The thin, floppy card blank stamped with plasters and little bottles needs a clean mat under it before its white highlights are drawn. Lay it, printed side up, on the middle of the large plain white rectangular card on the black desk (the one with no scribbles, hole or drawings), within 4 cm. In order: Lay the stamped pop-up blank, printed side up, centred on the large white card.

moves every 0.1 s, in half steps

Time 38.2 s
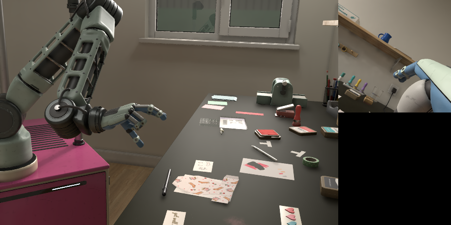C515 R490567453583556495554419476081t513490603i519588605m505590605r492534556l482533550e445497539

done
